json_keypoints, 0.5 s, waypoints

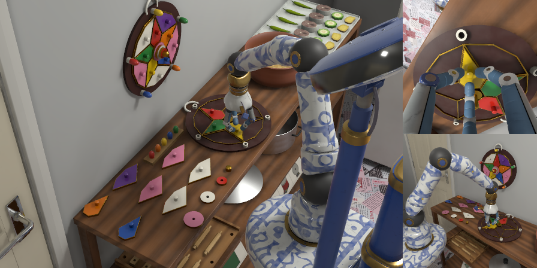R 470 -167 885, -1 -1 -100, 92 38 -1, 22, tips 0 -19 147, 16 9 147, -16 9 147. Base. Camera -392 997 2179, 48 -55 -68, -75 -66 0
{"arm": {"points": [471.5, -165.6, 1004.9, 451.1, -174.8, 885.2, 489.7, -158.9, 884.6], "thumb": [0.0, -19.0, 146.7], "index": [16.5, 9.2, 146.6], "middle": [-16.5, 9.0, 146.5]}, "base": [0.0, 0.0, 0.000]}

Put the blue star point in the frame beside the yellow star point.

{"arm": {"points": [468.6, -57.4, 1036.0, 446.4, -65.5, 916.5, 485.9, -51.1, 915.6], "thumb": [0.0, -19.3, 146.8], "index": [16.7, 9.2, 146.6], "middle": [-16.4, 8.8, 146.6]}, "base": [-0.1, 0.1, 0.000]}
